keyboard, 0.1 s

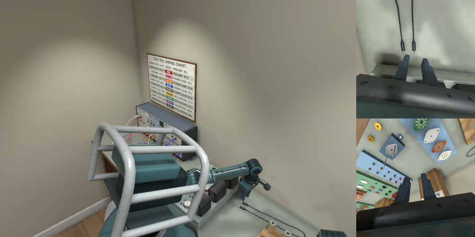R 451 718 353, 37 93 6, -17 1 99, 25. L 331 876 833, -7 99 8, -78 -1 -62, 28. Base. Camera 1779, -1 44 90, 100 2 0

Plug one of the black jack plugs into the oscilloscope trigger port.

L> f12
